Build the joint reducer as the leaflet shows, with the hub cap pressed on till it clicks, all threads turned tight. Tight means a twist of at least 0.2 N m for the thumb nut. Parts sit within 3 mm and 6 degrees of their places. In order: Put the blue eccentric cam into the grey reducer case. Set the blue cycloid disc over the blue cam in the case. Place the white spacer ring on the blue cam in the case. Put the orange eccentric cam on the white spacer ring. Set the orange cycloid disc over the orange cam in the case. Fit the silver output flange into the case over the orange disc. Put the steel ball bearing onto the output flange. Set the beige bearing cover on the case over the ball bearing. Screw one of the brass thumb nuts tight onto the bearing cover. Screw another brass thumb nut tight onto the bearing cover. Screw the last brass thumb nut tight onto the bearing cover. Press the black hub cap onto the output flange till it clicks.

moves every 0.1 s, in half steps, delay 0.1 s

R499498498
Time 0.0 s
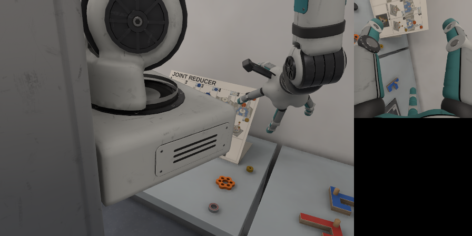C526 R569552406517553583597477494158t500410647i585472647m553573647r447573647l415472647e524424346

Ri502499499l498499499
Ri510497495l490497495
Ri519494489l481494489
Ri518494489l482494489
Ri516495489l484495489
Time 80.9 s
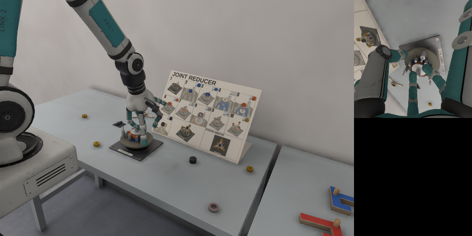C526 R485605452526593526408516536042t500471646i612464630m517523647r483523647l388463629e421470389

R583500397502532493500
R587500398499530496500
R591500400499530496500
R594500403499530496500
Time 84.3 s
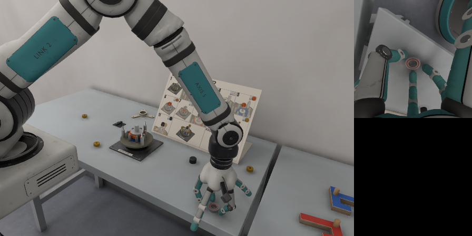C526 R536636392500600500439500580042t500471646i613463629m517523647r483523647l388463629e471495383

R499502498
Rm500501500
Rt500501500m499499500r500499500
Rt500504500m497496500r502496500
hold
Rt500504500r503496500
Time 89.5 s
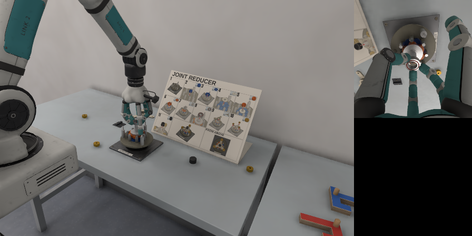C526 R467610474500600501400500500026t500479645i589471645m512517646r488517646l411471645e428477409

R503498497
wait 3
R500500497
R499502496
R499506496t500517491m489487491r511485490
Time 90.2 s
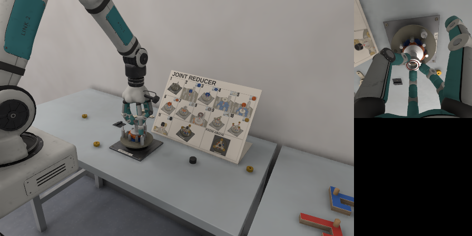C526 R467610474500600501400500500026t500479645i589471645m512517646r488517646l411471645e428478409

R500508497
R500508497
R500508497
R500508497
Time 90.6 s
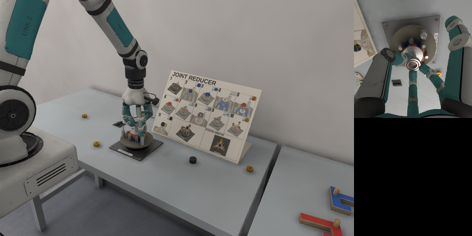C526 R467612473500600501400500500026t500479645i589471645m512517646r488517646l411471645e429478410

R500508497t500516491m490487492r511486491
R500508497
R502510499
R500510500t500516492m490488492r510487491
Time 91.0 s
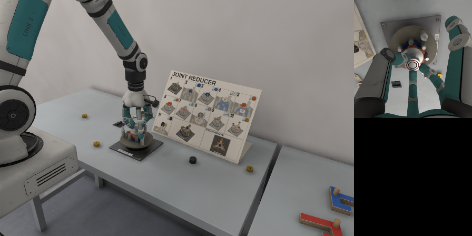C526 R467614473500600501400500500026t500479645i589471645m512517646r488517646l411471645e430479412

R499508498
R500508497t500515492
R500508497m491489493r510488492
R500508497
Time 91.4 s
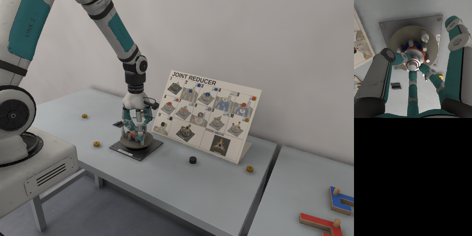C526 R467617473500600501400500500026t500478646i589471645m512517646r488517646l411471645e430480413

R500510497
R500508497t500514492r509489492
hold
Rt500514493r509489493
